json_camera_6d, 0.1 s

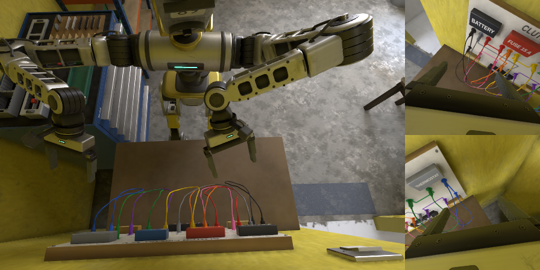R -369 101 565, -22 88 42, -95 -29 11, 110. L 90 86 571, 26 87 43, -93 35 -14, 110. Base. Camera 952, 0 -36 -93
{"right": {"position": [-0.369, 0.101, 0.565], "rotation": [-0.214, 0.378, -0.901, -0.952, -0.287, 0.106], "gripper": 0.110}, "left": {"position": [0.090, 0.086, 0.571], "rotation": [0.266, 0.362, -0.893, -0.928, 0.346, -0.136], "gripper": 0.110}, "base": [0.000, 0.000, 0.000]}

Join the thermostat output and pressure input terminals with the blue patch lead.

{"done": true}
